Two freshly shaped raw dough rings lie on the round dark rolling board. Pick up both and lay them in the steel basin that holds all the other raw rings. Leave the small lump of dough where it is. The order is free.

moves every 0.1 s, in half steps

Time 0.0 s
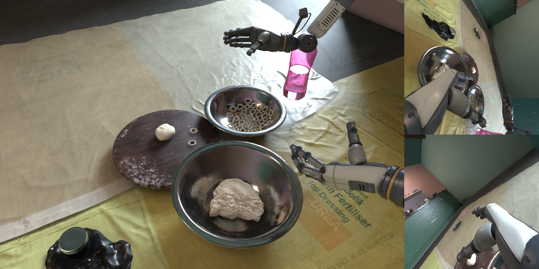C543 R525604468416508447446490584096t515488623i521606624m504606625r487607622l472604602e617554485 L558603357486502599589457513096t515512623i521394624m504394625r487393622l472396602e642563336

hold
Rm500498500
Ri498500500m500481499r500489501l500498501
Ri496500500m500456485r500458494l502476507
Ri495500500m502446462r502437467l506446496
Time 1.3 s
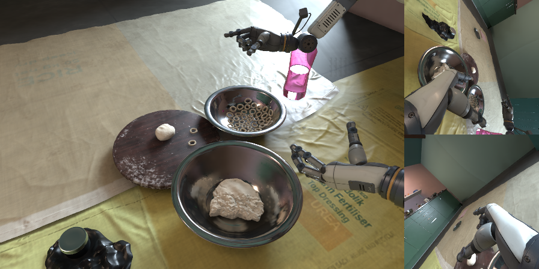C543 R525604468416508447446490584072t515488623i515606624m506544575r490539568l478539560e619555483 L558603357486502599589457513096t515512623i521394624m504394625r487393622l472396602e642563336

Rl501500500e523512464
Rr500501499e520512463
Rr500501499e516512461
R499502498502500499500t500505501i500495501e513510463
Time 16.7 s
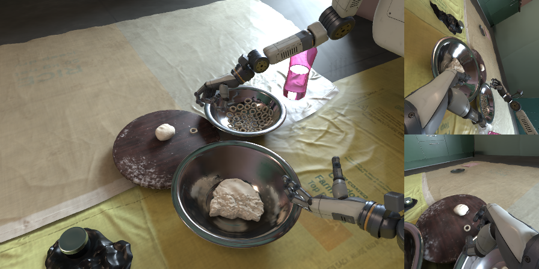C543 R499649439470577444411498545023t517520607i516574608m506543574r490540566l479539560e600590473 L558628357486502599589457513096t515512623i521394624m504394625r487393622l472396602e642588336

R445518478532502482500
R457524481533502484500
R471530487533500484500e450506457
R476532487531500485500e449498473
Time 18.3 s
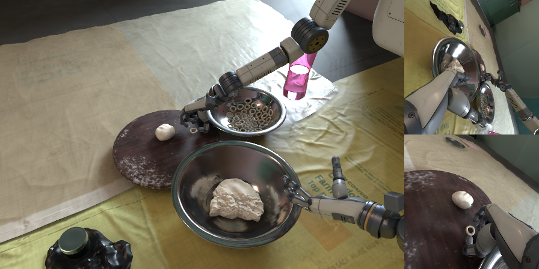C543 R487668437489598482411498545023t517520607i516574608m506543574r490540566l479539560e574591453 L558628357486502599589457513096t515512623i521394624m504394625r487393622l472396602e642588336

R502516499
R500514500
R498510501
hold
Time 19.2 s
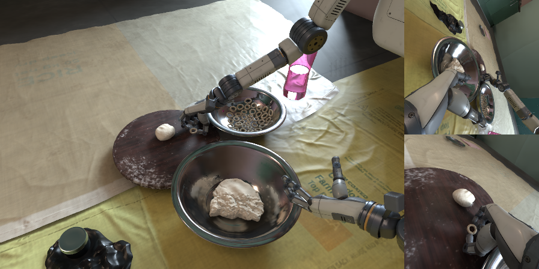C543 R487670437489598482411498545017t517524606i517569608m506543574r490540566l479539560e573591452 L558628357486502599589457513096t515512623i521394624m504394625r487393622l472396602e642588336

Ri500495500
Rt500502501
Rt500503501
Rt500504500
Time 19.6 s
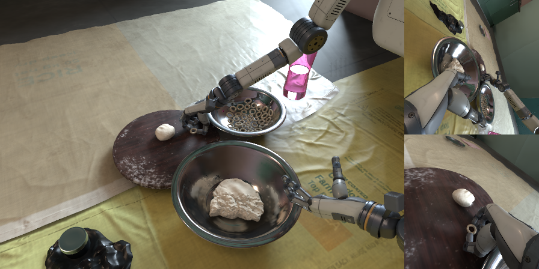C543 R487670437489598482411498545012t518527606i518564608m506543574r490540566l479539560e573591452 L558628357486502599589457513096t515512623i521394624m504394625r487393622l472396602e642588336

Rt499501499i500498499
Rt500503499i501495499m500500497r500500497l500500498
hold
Rm500500497r500500497l500500497
Rt500502500i500498500m500500497r500500497
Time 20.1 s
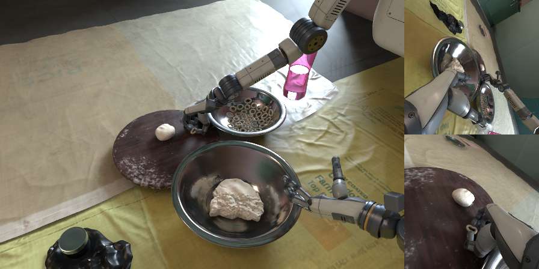C543 R487670437489598482411498545006t518530605i519560607m506543571r490540563l479539557e573591452 L558628357486502599589457513096t515512623i521394624m504394625r487393622l472396602e642588336

Rm500500497l500500498
R500498500m500500497r500501498l500501498
Rt500501500i500499500m500501499
R500496500r499501500
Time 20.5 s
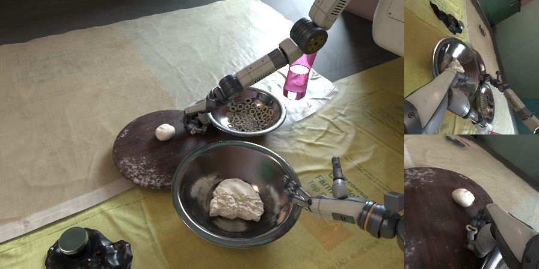C543 R488670437489598482411498545004t518532605i518558607m506544568r490541560l479540555e573591452 L558628357486502599589457513096t515512623i521394624m504394625r487393622l472396602e642588336

R500492500m500500501r499500501l500500501
R498486501m500500502r500500502
R498482501t500500501m500500502l501499502
R500476500m500500502r500500502
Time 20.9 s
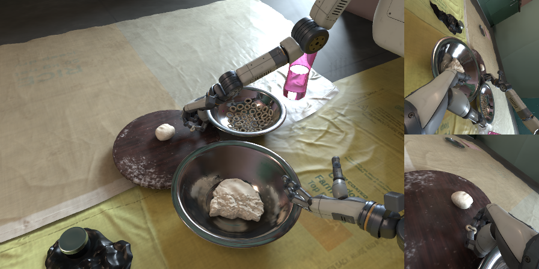C543 R487666437489598482411498545004t518532606i518558607m507544570r490541562l479540556e574591453 L558628357486502599589457513096t515512623i521394624m504394625r487393622l472396602e642588336

R500474500m500500502
R500474500l500500501
R500478500r500500501
R500486500m500500501
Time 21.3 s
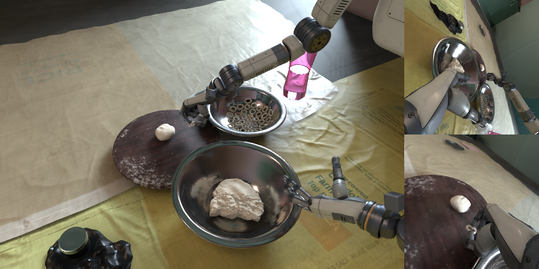C543 R487661437489598482411498545004t518532606i518558607m507543571r490541564l479540557e577592455 L558628357486502599589457513096t515512623i521394624m504394625r487393622l472396602e642588336

R500494500l500500501
hold
hold
R501492502494500502500m500500501
R505484504487502507500i500500501r500499501
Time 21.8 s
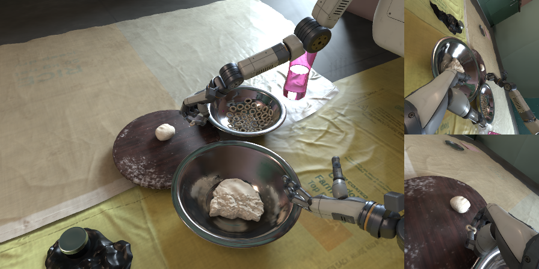C543 R488660437488597481411498545004t518532606i518558607m507543572r490541564l478540558e578592456 L558628357486502599589457513096t515512623i521394624m504394625r487393622l472396602e642588336

R509478506481502511500
R515474507475502513500i500499500
R520472510473500514500
R527472513472500515500
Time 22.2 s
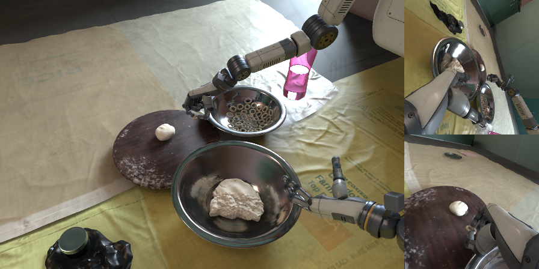C543 R491654438480591465411498546004t518532606i518558608m507543573r490540565l478540558e586593463 L558628357486502599589457513096t515512623i521394624m504394625r487393622l472396602e642588336

R534474517470502517500
R543480519469502515500
R555484522472502515500
R567488528473502514500
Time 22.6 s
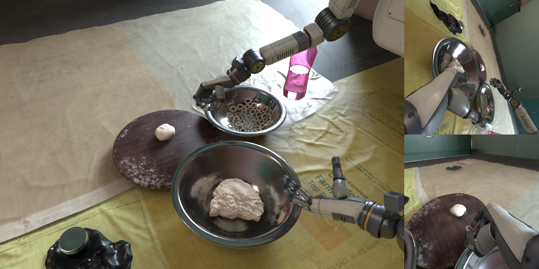C543 R500649441469578446412498548004t518532606i518558608m507543573r490540565l478540558e599590473 L558628357486502599589457513096t515512623i521394624m504394625r487393622l472396602e642588336

R579498532477502512500
R587506536483502510500
R589516535495504503500
R583524534505504497500
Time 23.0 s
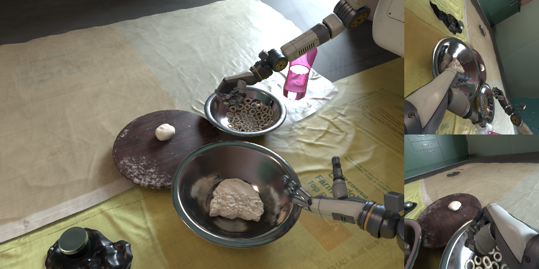C543 R518650448463569438413498550004t518532606i518558608m507543573r490540565l478540558e614585479 L558628357486502599589457513096t515512623i521394624m504394625r487393622l472396602e642588336

R578536530515502490500
R571546528524502485500
R555550522526502484500
R544552517524502485500
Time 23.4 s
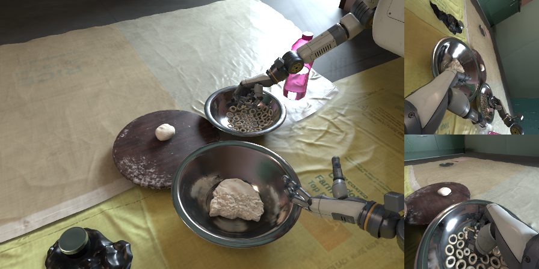C543 R533659455468580450414499552004t518532606i518558608m507543573r490540565l478540558e624583474 L558628357486502599589457513096t515512623i521394624m504394625r487393622l472396602e642588336

R531552512522502486500
R523550508519502489500
R515546504515502490500
R510538503511502492500
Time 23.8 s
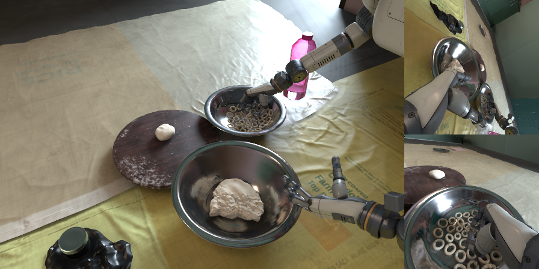C543 R539670457475589462415499553004t518532606i518558608m507543573r490540565l478540558e625587465 L558628357486502599589457513096t515512623i521394624m504394625r487393622l472396602e642588336

R504528502508500494500
R502520499505500497500
R499510498
hold
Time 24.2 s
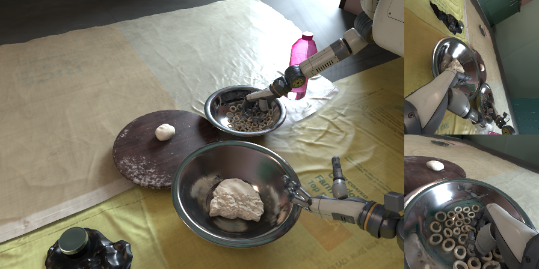C543 R539675458478591466415499553004t518532606i518558608m507543573r490540565l478540558e623588462 L558628357486502599589457513096t515512623i521394624m504394625r487393622l472396602e642588336

hold
R500500500
R501502502t499497500i499504500
Rt499491501i498512500m500500501r500500501l500500501
Rt499488501i498516500m500500502
Rt499490500i498513500
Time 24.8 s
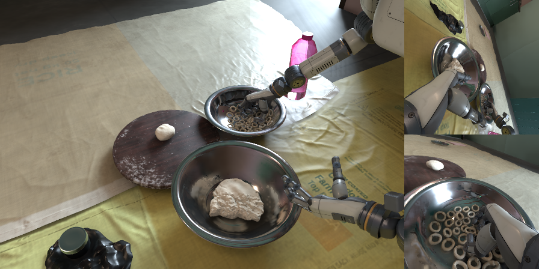C543 R539675458478591466415499553018t517524607i517569608m507543574r490540566l478540559e622588462 L558628357486502599589457513096t515512623i521394624m504394625r487393622l472396602e642588336

hold
Ri500502500
R500498500
R500484500
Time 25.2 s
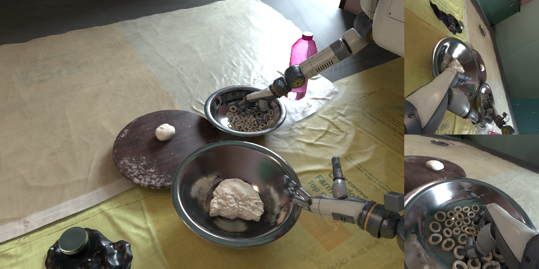C543 R539675458477591466415499553026t516518607i516575608m507543574r490540566l478540559e623588462 L558628357486502599589457513096t515512623i521394624m504394625r487393622l472396602e642588336

R502466499497500502500
R504442499492500506500
R509424499489500508500
R515412497482500513500
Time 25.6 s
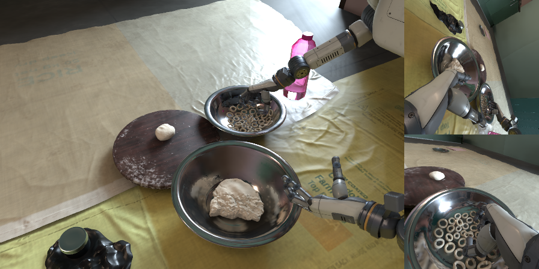C543 R540663457474589462415498553026t516518607i516575608m507543575r490540566l478540559e630583466 L558628357486502599589457513096t515512623i521394624m504394625r487393622l472396602e642588336

R522404496477498516500
R526408496473498517500
R531412495471498518500
R533428494474498516500
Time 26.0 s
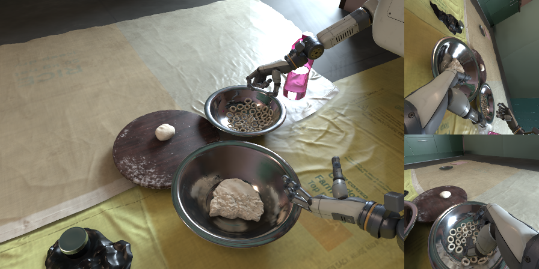C543 R546643456465576446415498553026t516518607i516575608m507543575r490540566l478540559e640570477 L558628357486502599589457513096t515512623i521394624m504394625r487393622l472396602e642588336

R533442494478500514500
R525460494482500513500
R519474496487500509500
R510488497
